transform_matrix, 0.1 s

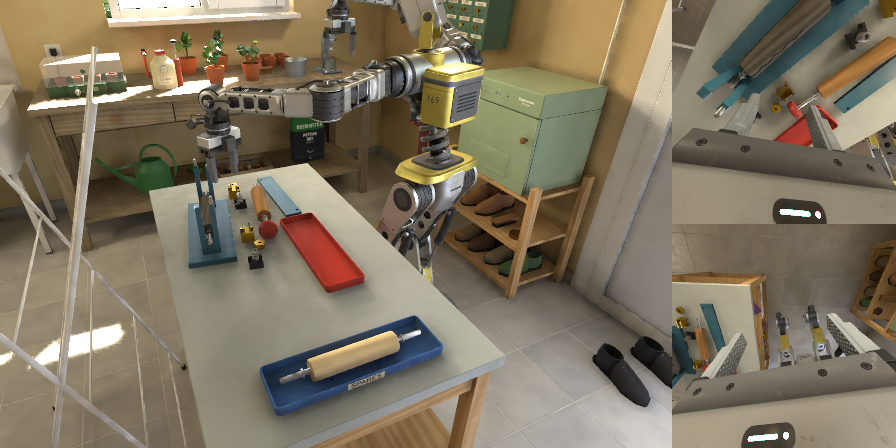R 436 31 412, 0 0 -100, 0 -100 0, 110. L 156 686 207, 0 0 -100, 26 -97 0, 64. Base. Camera -916 1178 720, 66 -55 -51, -64 -77 0
right matrix: 1.000 0.000 0.002 0.436 0.000 -1.000 0.000 0.031 0.002 0.000 -1.000 0.412; gripper: 0.110
left matrix: 0.967 0.256 0.000 0.156 0.256 -0.967 -0.003 0.686 -0.001 0.003 -1.000 0.207; gripper: 0.064
base: 0.000 0.000 0.000

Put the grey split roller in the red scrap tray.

right matrix: 1.000 -0.001 0.002 0.436 -0.001 -1.000 0.000 0.031 0.002 0.000 -1.000 0.412
left matrix: 1.000 -0.011 -0.001 0.187 -0.011 -1.000 -0.001 0.706 -0.001 0.001 -1.000 0.190
